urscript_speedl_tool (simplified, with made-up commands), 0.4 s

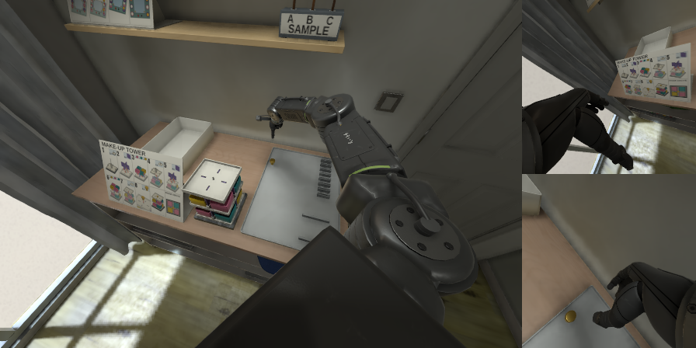R 59 515 717, 0 100 -1, 5 1 100, 28, tips 12 11 105, 12 68 105, 5 37 63, -9 34 56, -18 33 50. L -485 278 115, 0 100 0, 61 0 -79, 81, tips 13 10 103, 18 -89 104, 3 -90 105, -11 -90 102, -24 -88 86. Base. Head -38 49. Camera 743, 0 76 66, 100 0 0

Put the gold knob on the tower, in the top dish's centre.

right: speedl(in_tool([-0.005, 0.005, -0.001, 0.00, 0.00, 0.00]), a=5)
right: rq_move(165)
right: set_thumb([0.000, 0.000, 0.000])
right: set_index([0.000, 0.000, 0.000])
right: set_middle([0.000, 0.000, 0.000])
right: set_ring([0.000, 0.000, 0.000])
right: set_little([0.000, 0.000, 0.000])
left: speedl(in_tool([0.000, 0.000, 0.000, 0.00, 0.00, 0.00]), a=5)
left: rq_move(0)
left: set_thumb([0.000, 0.000, 0.000])
left: set_index([0.000, 0.000, 0.000])
left: set_middle([0.000, 0.000, 0.000])
left: set_ring([0.000, 0.000, 0.000])
left: set_little([0.000, 0.000, 0.000])
set_base([0.000, 0.000, 0.000])
set_head([0.00, 0.00])
